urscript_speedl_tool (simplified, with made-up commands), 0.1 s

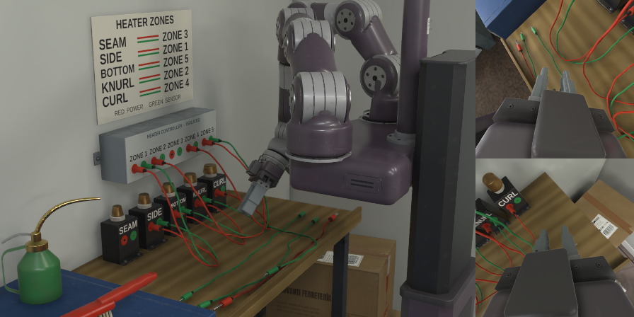R 139 527 1864, -36 72 60, 86 1 51, 28. L 18 540 1535, -50 74 -44, -26 36 90, 28. Base. Camera 680, 0 26 97, 100 1 0

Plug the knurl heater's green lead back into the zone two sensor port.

right: speedl(in_tool([0.000, 0.000, 0.000, 0.00, 0.00, 0.00]), a=5)
right: rq_move(180)
left: speedl(in_tool([-0.125, -0.074, 0.117, 0.38, -0.21, -0.10]), a=5)
left: rq_move(179)
set_base([0.000, 0.000, 0.00])
